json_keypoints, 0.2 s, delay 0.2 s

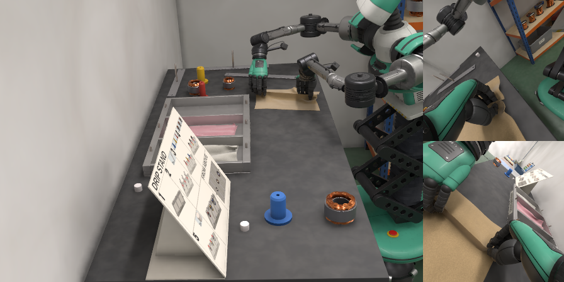R 555 -171 31, 1 1 -100, 28 96 2, 0, tips 15 40 124, 21 51 126, 3 49 125, -13 47 122, -28 48 109. L 378 -94 14, -1 -3 -100, 28 96 -3, 0, tips 17 -48 119, 21 -62 124, 4 -61 124, -12 -60 122, -27 -63 109. Base. Camera 993 1748 845, -9 -88 -46, -99 14 -7
{"right": {"points": [553.7, -172.8, 151.1, 551.7, -180.8, 31.0, 557.3, -161.6, 31.3], "thumb": [14.9, 40.1, 124.3], "index": [21.4, 50.9, 125.8], "middle": [3.1, 49.2, 125.3], "ring": [-12.7, 46.7, 121.8], "little": [-27.6, 48.4, 109.5]}, "left": {"points": [378.3, -90.3, 133.5, 380.5, -84.0, 13.3, 374.9, -103.2, 13.9], "thumb": [16.6, -47.6, 119.4], "index": [20.5, -62.2, 124.0], "middle": [3.7, -61.1, 123.6], "ring": [-12.5, -60.5, 122.0], "little": [-27.3, -62.5, 109.3]}, "base": [0.0, 0.0, 0.000]}

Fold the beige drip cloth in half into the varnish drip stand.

{"right": {"points": [554.6, -172.9, 150.8, 552.6, -180.8, 30.6, 558.2, -161.6, 30.9], "thumb": [20.1, 74.7, 105.9], "index": [19.5, 30.9, 116.4], "middle": [4.8, 39.6, 119.9], "little": [-27.7, 49.3, 109.4]}, "left": {"points": [380.3, -85.1, 128.7, 382.3, -78.8, 8.4, 376.7, -98.0, 9.0], "thumb": [18.3, -64.8, 109.8], "index": [20.3, -45.4, 119.1], "middle": [4.6, -54.4, 121.5], "ring": [-12.5, -59.1, 122.0], "little": [-27.3, -61.0, 109.3]}}
